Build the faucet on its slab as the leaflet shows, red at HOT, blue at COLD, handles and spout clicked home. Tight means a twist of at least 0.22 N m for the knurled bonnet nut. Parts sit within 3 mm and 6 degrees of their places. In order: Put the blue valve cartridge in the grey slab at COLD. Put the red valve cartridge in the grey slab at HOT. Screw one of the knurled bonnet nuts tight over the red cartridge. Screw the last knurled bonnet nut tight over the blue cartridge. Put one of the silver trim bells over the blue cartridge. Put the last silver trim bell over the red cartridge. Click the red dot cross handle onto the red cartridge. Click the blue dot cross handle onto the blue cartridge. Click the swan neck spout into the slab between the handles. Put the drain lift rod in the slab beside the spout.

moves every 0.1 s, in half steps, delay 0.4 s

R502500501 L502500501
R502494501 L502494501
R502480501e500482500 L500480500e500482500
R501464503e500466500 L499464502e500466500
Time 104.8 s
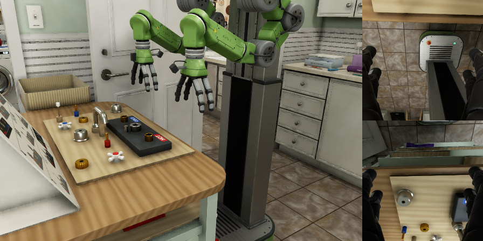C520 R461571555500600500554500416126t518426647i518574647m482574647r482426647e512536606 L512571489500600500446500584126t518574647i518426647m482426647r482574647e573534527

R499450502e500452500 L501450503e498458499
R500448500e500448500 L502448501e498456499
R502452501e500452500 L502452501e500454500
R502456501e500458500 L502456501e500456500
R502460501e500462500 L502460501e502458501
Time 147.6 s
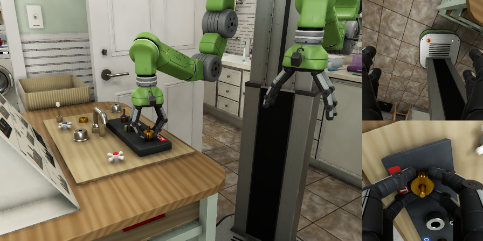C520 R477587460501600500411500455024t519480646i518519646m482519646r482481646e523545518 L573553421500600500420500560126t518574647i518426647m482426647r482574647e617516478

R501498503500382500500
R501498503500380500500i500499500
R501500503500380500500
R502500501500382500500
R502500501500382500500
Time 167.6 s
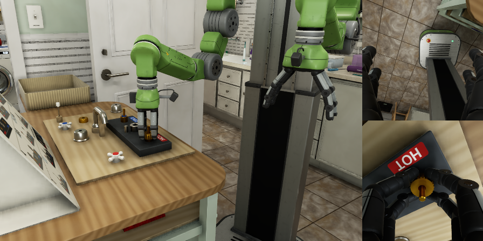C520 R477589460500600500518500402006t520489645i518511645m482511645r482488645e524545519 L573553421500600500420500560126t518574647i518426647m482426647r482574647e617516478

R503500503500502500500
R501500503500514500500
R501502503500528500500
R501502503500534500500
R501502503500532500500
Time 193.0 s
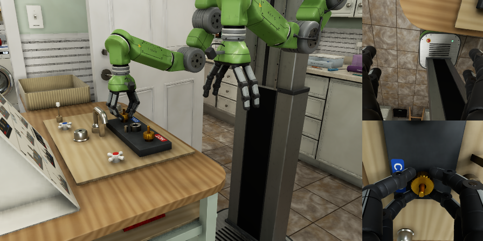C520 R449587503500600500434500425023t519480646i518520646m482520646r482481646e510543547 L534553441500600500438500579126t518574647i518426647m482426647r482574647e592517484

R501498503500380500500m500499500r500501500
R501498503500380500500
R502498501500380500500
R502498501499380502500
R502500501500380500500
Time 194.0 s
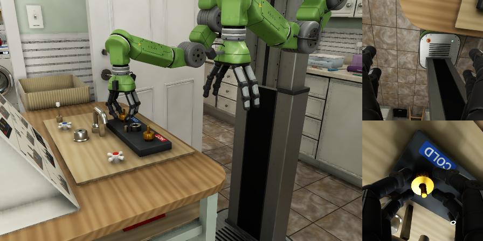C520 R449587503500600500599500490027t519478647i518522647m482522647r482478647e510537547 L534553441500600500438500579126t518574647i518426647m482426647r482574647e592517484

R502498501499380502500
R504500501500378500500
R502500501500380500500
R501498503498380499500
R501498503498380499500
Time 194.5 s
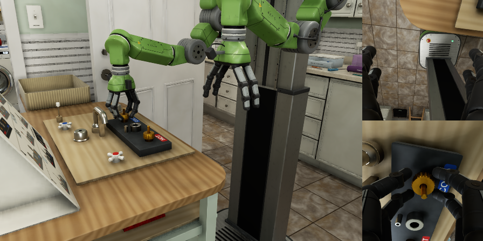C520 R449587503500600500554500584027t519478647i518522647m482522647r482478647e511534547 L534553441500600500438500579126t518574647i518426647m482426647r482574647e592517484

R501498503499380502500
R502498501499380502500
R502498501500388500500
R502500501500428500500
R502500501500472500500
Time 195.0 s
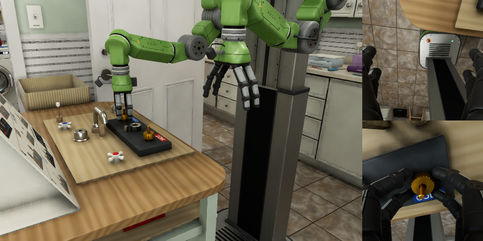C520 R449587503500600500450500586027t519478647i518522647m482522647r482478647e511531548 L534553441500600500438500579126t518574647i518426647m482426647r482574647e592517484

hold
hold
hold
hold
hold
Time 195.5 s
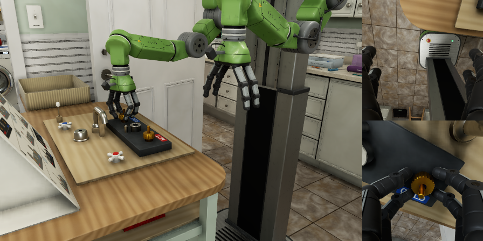C520 R449587503500600500412500548027t519478647i518522647m482522647r482478647e511529548 L534553441500600500438500579126t518574647i518426647m482426647r482574647e592517484

R501500503
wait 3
R502498501500506500500t500506500i500494500m500494500r500506500
R502498501500514500500i500490500m500490500
R502498501500532500500t500506500i500495500m500495500r500506500
R501500503500552500500t500506500i500494500m500494500r500506500
R501500503500580500500t500504498i500495498m500494498r500505498
R502498501499602502500t500509496i500488495m500486495r500512495
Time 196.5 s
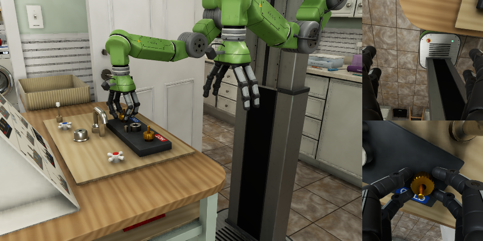C520 R449587503500600500414500551022t519481647i518519647m482519647r482481647e511529548 L534553441500600500438500579126t518574647i518426647m482426647r482574647e592517484

R502498501500614500500t500514494i500481492m500479491r500519492
R502498501500616500500t500514494i500479491m500479490r500521491
R502498501500618500500t499514494i500478490m500478490r500522490
R502498501500616500500t499514494i500477489m500477489r500523489
R502496501500616500500i500478489
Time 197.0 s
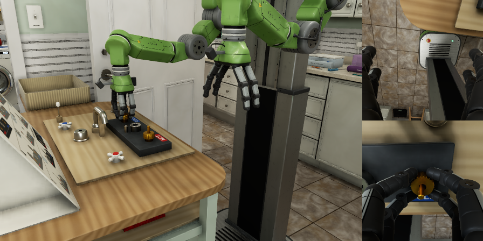C520 R449588503500600500464500593010t519487646i518513646m482513647r482486646e511532548 L534553441500600500438500579126t518574647i518426647m482426647r482574647e592517484

R502496501500616500500
R500498500502618501500
R500498500502618501500
R502496501500616500500
R502496501500616500500
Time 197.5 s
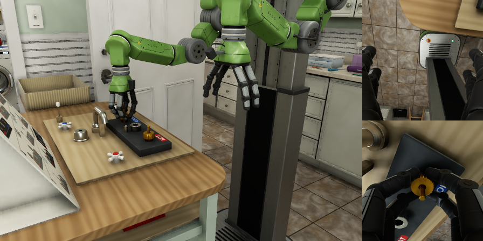C520 R449588503500600500564500577006t519489646i518511646m482511646r482487646e511535548 L534553441500600500438500579126t518574647i518426647m482426647r482574647e592517484

R500498500500618500500
R499498502500618500500r500521490
R501496503500616500500
R501498503500616500500
R501498503500618500500
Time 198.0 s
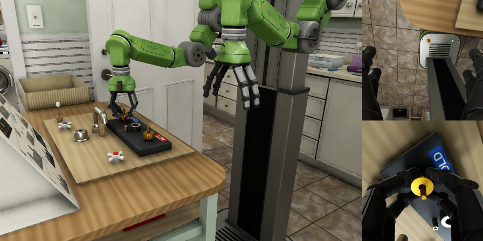C520 R449588503500600500598500481006t519489646i518511646m482512646r482488646e511539547 L534553441500600500438500579126t518574647i518426647m482426647r482574647e592517484

R501496503500618500500t499513494i500479490m500479490
R501498503500616500500
R501498503500612500500
R501496503500586500500
R501496503500556500500
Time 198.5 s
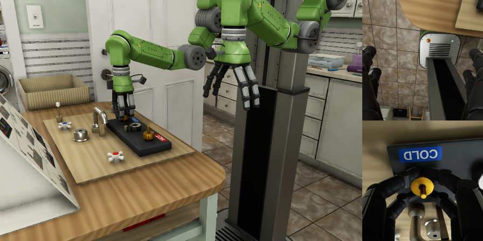C520 R449588503500600500531500405006t519489646i518511646m482512646r482488646e510541547 L534553441500600500438500579126t518574647i518426647m482426647r482574647e592517484

R501498503500542500500
R501498503500538500500t498512494i501479490m501480490r501520491
R501496503500538500500
R501498503500544500500
R501498503500570500500
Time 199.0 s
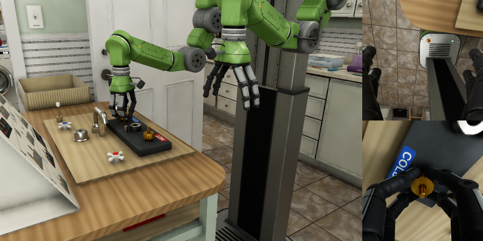C520 R449588503500600500455500411006t520489646i518511646m482512646r482488646e510543547 L534553441500600500438500579126t518574647i518426647m482426647r482574647e592517484

R501498503500598500500t499513494i501478489m501479489r501521490
R501498503500614500500i501478489m501478489r501522489
R501498503500610500500
R502496501500570500500
Rt499511495i501481491m501482492r501518492
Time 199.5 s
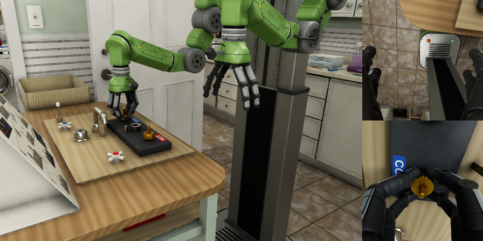C520 R449588503500600500418500443006t519489646i518511646m482512646r482488646e510544547 L534553441500600500438500579126t518574647i518426647m482426647r482574647e592517484

R502498501500504500500t499509496i501485493m501485493r501515493
Ri501484493m501484493r501516493
Rt498511495i501481491m501482491r501519491
Rt499509496i501484493m501485493r501516493
Rt500503499i500495498m500495498r500505498
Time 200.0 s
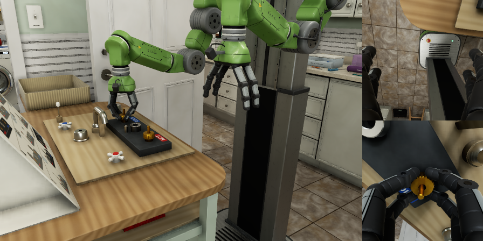C520 R449588503500600500400500503006t519489646i518511646m482512646r482487646e509545546 L534553441500600500438500579126t518574647i518426647m482426647r482574647e592517484

R502496501500498500500t500499500i500501500m500501500r500499500
R502498501500492500500t500499500i500501500m500501500r500499500
R502498501500478500500t500498500i500501500m500501500r500499500
R502498501500440500500t500498500i500502500m500502500r500498500
R502498501500402500500t499494500i500506500m500506500r500495500
R502498501500384500500t499491500i500508500m500509500r500492500
R501498503498380499500t499492500i500507500m500508500r500494500
R501500503498380499500t499497500i500503500m500504500r500498500
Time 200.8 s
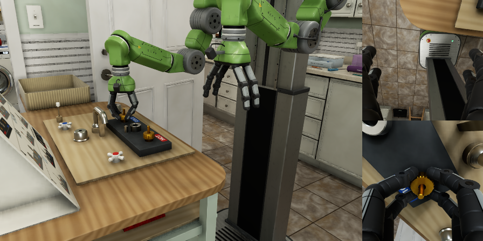C520 R449588503500600500401500490012t520486646i518514647m482514647r482484647e509544546 L534553441500600500438500579126t518574647i518426647m482426647r482574647e592517484

R501500503500380500500m500501500
R502498501499378502500t500501500m500499500
R502498501499378502500
R502500501500380500500
R502498501500380500500
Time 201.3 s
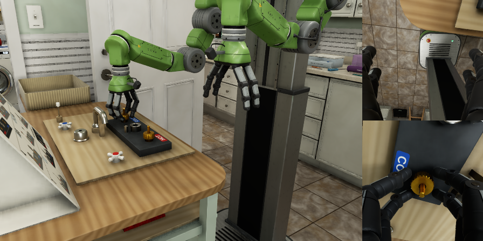C520 R449588503500600500450500414029t519477646i518522647m482523647r482477647e510543547 L534553441500600500438500579126t518574647i518426647m482426647r482574647e592517484

R502498501500380500500
R502498501500380500500
R501500503500380500500
R501500503500380500500
R502498501499380502500
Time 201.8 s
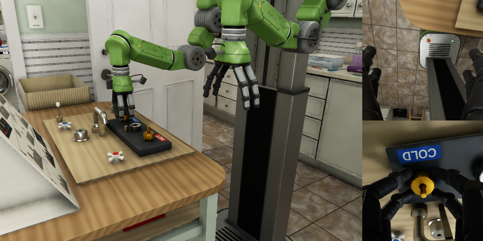C520 R449588503500600500555500416028t519478646i518522647m482522647r482478647e510541547 L534553441500600500438500579126t518574647i518426647m482426647r482574647e592517484

R502498501499380502500
R504498501500380500500
R504500501500380500500
R502498501500380500500
R501498503500378500500
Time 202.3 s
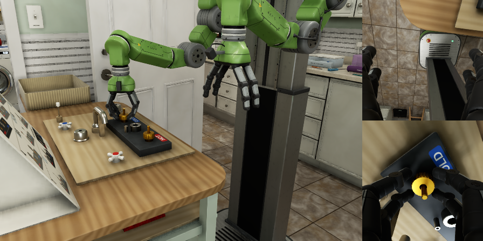C520 R449588503500600500598500521028t519478646i518522647m482522647r482478647e511538547 L534553441500600500438500579126t518574647i518426647m482426647r482574647e592517484

R501498503498380499500
R501500503498380499500
R502498501500380500500
R502500501499378502500
R502498501497380501500
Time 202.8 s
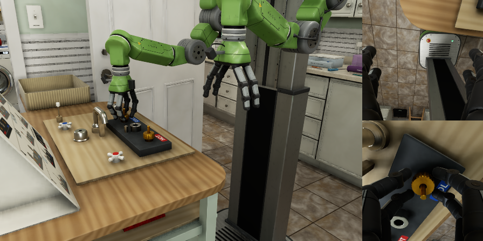C520 R449588503500600501536500593028t519478646i518522647m482522647r482478647e511535547 L534553441500600500438500579126t518574647i518426647m482426647r482574647e592517484

R501498503500388500500
R502498501500428500500
R502500501500472500500
hold
hold
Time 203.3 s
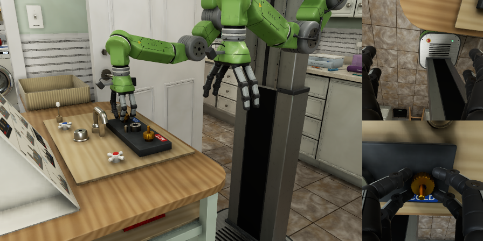C520 R449588503500600500426500567028t519478646i518522647m482522647r482478647e511531548 L534553441500600500438500579126t518574647i518426647m482426647r482574647e592517484

R501498503500506500500t500502500i500497500m500497500r500503500
R501498503500516500500t500508500i500491500m500491500r500509500
R502498501500532500500t500501499i500497499m500497499r500503499
R502500501500552500500t500507498i500490497m500490497r500510497
R502500501500580500500t500503500i500496500m500496500r500504500
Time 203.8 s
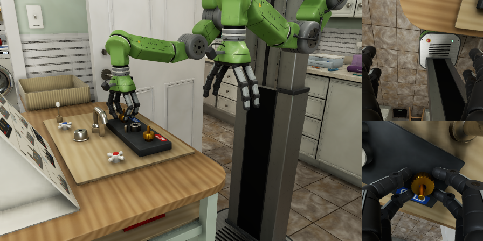C520 R449588503500600500413500549028t519478646i518522647m482522647r482478647e511530548 L534553441500600500438500579126t518574647i518426647m482426647r482574647e592517484

R502500501500604500500t500502501i500502501m500501501r500498501
R502502501500614500500t500501500i500496499m500495499r500504499
R501506503500616500500t500507496i500487494m500485493r500513494
R501504503500616500500t500513494i500479490m500477489r500521490
R502504501502616501500m500480491
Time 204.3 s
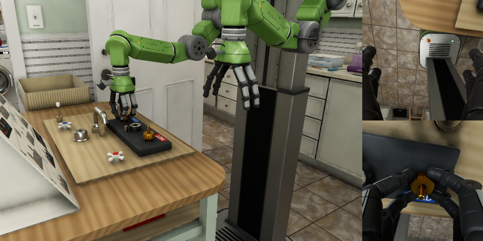C520 R449588503500600500446500584014t519484646i518514646m482515647r482486646e511532548 L534553441500600500438500579126t518574647i518426647m482426647r482574647e592517484

R500502500502618501500t500512495i500481492r500521491
R500502500500618500500
R500502500500618500500
R502502501500618500500t499510496m500481492
R502502501500616500500
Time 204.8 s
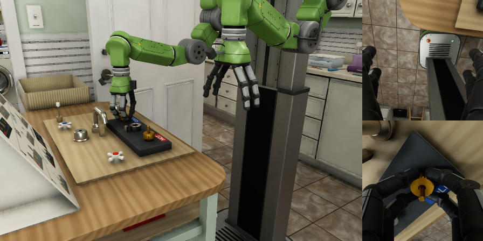C520 R449588503500600500547500588008t519488645i518512644m482512645r482488645e511536547 L534553441500600500438500579126t518574647i518426647m482426647r482574647e592517484

R500502500500616500500
R499502502501618498500
R499502502501618498500
R501502503500618500500
R501502503502616501500
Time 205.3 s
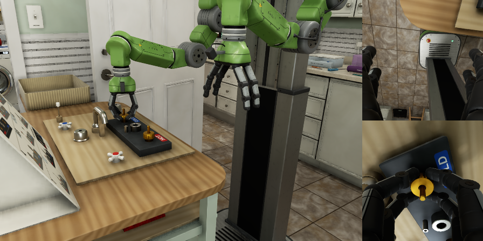C520 R449588503500600500600500501007t519488645i518511645m482512645r482488645e511539547 L534553441500600500438500579126t518574647i518426647m482426647r482574647e592517484

R501502503500616500500
R501502503500618500500
R501502503500618500500
R501502503501616498500
R501502503501616498500
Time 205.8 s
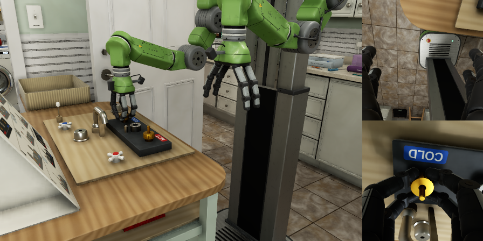C520 R449588503500600500558500419007t519488645i518511645m482512645r482488645e510541547 L534553441500600500438500579126t518574647i518426647m482426647r482574647e592517484

R501502503500618500500
R501502503500618500500
R502498501500462500500
hold
hold
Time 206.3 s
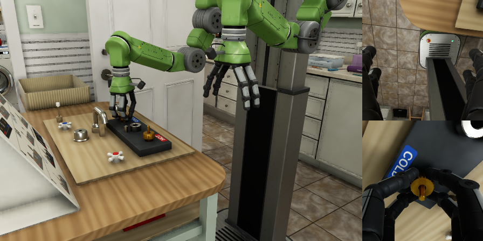C520 R449589503500600500448500415007t519488645i518511645m482512645r482488645e510544547 L534553441500600500438500579126t518574647i518426647m482426647r482574647e592517484

hold
hold
R504502501500512500500
R504504501500526500500
R504504501500534500500
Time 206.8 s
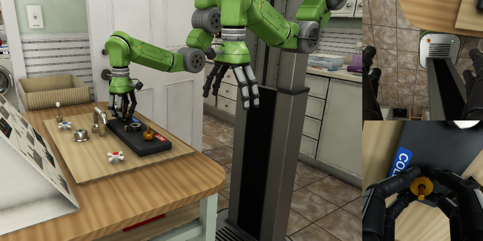C520 R449589503500600500453500412006t521491644i518512645m482507645r482488645e510543547 L534553441500600500438500579126t518574647i518426647m482426647r482574647e592517484

R504504501500532500500
R504504501500522500500
hold
hold
R504502501t499508497i500486494m500487494r500514494
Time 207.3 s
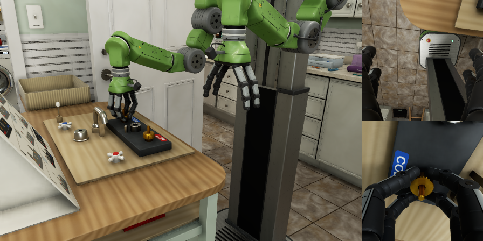C520 R449589503500600500437500422006t520489645i518511645m482509645r482489645e510544547 L534553441500600500438500579126t518574647i518426647m482426647r482574647e592517484

R504502501501502498500t500503499i500495498m500495498r500505498
Rt500499500i500501500m500501500r500499500
R504500501t500499500i500501500m500501500r500499500
Rt500498500i500502500m500501500r500498500
R504496501t500498500i500502500m500502500r500497500
R504482501t499493500i500507500m500507500r500492500
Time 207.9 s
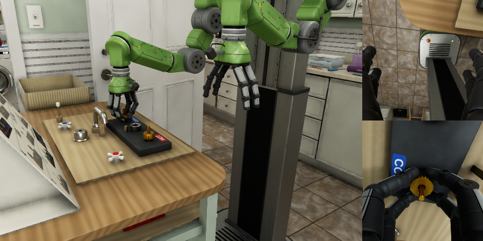C520 R449589503500600500433500426007t520488645i518511645m482510645r482489645e510544547 L534553441500600500438500579126t518574647i518426647m482426647r482574647e592517484

R501462503t498487501i500514501m500514501r500486501
R492446512499500502500t499491501i500514501m500514500r500486501
R485446525500496500500i500508501m500509501r500492501
R478462541500490500500i500502500m500502500r500498500
R469480555500486500500t499500500i500499500r500501500
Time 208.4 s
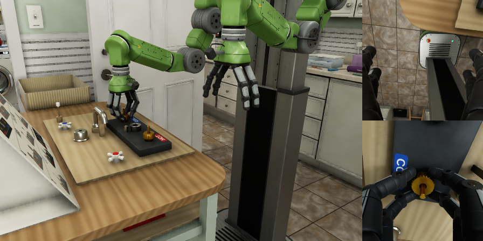C520 R449587503500600500433501426019t520482645i518517646m482517646r482483645e510544546 L534553441500600500438500579126t518574647i518426647m482426647r482574647e592517484

R457498578500482500500
R452508600500478500500i500499500m500499500
R456514614500476500500
R462514620502476501500
R471514619502476501500
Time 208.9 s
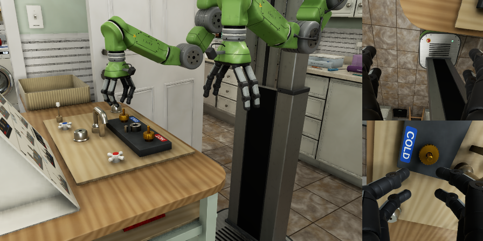C520 R443577512500600500439500421036t519475646i518526646m482526646r482474646e507540547 L534553441500600500438500579126t518574647i518426647m482426647r482574647e592517484

R478514609501478503500
R489512585501484503500
R496512558502488501500
R499508529
hold
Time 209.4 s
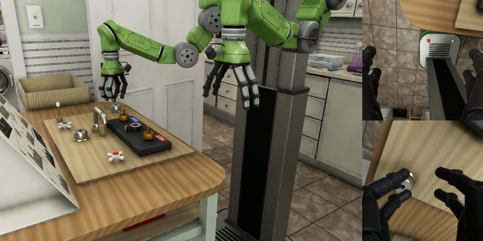C520 R432581545501600499459499409035t518475646i518526646m482526646r482474646e505539555 L534553441500600500438500579126t518574647i518426647m482426647r482574647e592517484

Re507488498
hold
hold
R502520501e503520499
R503544499
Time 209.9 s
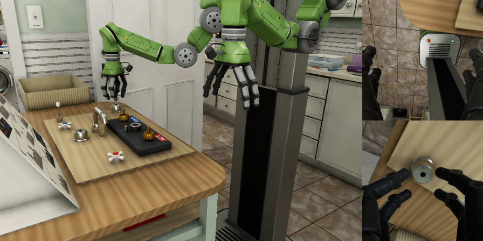C520 R430583553500600500464500407035t518475646i518526646m482526646r482474646e505540556 L534553441500600500438500579126t518574647i518426647m482426647r482574647e592517484

R503554499
R500548500
R504532501
R504510501
hold
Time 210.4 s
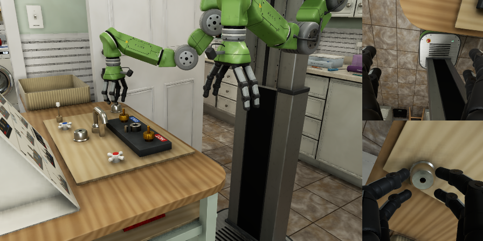C520 R431590552501600500464500407035t518475646i518526646m482526646r482474646e506543556 L534553441500600500438500579126t518574647i518426647m482426647r482574647e592517484

hold
Rt500505500i500495500m500495500r500505500
Rt500510500i500490500m500490500r500510500
Rt500502499i500496499m500496499r500504499
Rt500504498i500491497m500490497r500509497
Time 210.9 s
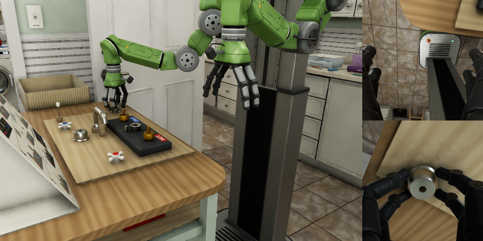C520 R431595553500600500464500407035t518475646i518526646m482526646r482474646e507544556 L534553441500600500438500579126t518574647i518426647m482426647r482574647e592517484

Rt500508496i500485494m500484494r500515494
Rt500510497i500486495
R503488497
R504468493t500507498i500491497m500488496r500513496
R508448482500496500500t500504499i500493498m500491497r500510497
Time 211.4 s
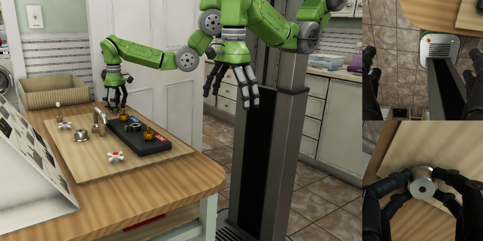C520 R431595553500600500464500407026t518479646i518521646m482522646r482478646e507544556 L534553441500600500438500579126t518574647i518426647m482426647r482574647e592517484

R516434463500494500500
R522436448500494500500t500505499i500492498m500490497r500511497
R524448441500494500500t500507498i500490497m500488496r500513496
R528462427500490500500t500508497i500488496m500486495r500515495
R534472410500488500500t500508497i500487496m500485495
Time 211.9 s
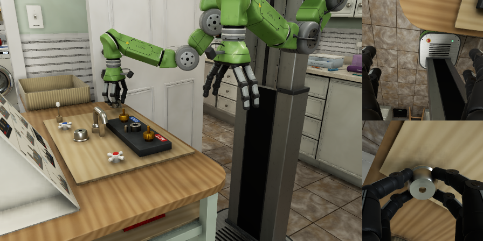C520 R432585548500600500466500406025t518479646i518520646m482521646r482478646e507542555 L534553441500600500438500579126t518574647i518426647m482426647r482574647e592517484

R539478395500488500500
R542480386499486497500r500515495
R541482389499486497500i500488496
R537484403498488499500
R529494425498492499500
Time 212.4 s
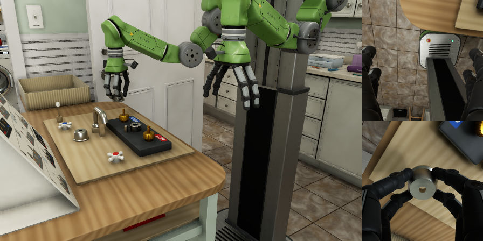C520 R440575527499600501474501403024t519480646i518520646m482521646r482478646e509538551 L534553441500600500438500579126t518574647i518426647m482426647r482574647e592517484

R521510450498494499500
R511526474498496499500
R505536491t500506498i500490497m500488496r500513496
R503532499t500504499i500493498m500491497r500510497
R502516501
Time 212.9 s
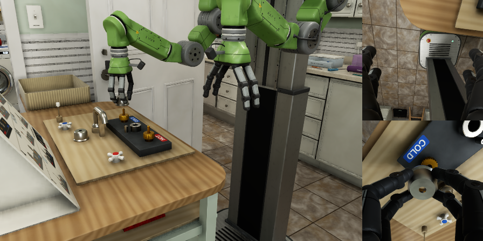C520 R448573505500600501483501402024t519480646i518520646m482521646r482478646e508537546 L534553441500600500438500579126t518574647i518426647m482426647r482574647e592517484

hold
hold
hold
R502500501
R504504501
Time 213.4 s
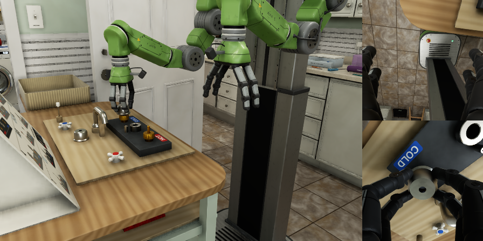C520 R449580502500600500484500401025t519479646i518520646m482521646r482478646e508541545 L534553441500600500438500579126t518574647i518426647m482426647r482574647e592517484

R504504501
R504504501
R502504501
R502506501
R501508503
R501510503
